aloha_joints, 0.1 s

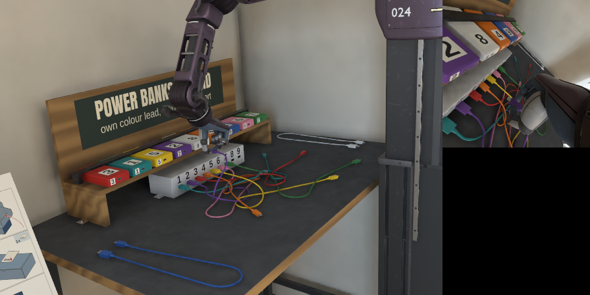R joints 60 89 -120 90 -89 67 2, 121 -508 950, 0 0 -100, -100 4 0, 3, tips 15 28 90, 15 48 91, 5 38 52, -9 35 47, -18 36 43. Torso joints 872. Base. Camera 1058 238 1322, -76 -58 -29, -59 81 -9
[1.054, 1.556, -2.102, 1.571, -1.548, 1.169, 0.036, 0.03, 0.015, 0.028, 0.090, 0.015, 0.048, 0.091, 0.005, 0.038, 0.052, -0.009, 0.035, 0.047, -0.018, 0.036, 0.043, 0.872, 0.000, 0.000, 0.000]

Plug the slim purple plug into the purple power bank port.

[1.041, 1.536, -2.110, 1.554, -1.541, 1.147, 0.034, 0.00, 0.015, 0.037, 0.086, 0.017, 0.040, 0.086, 0.005, 0.038, 0.052, -0.009, 0.035, 0.047, -0.018, 0.036, 0.043, 0.872, 0.000, 0.000, 0.000]
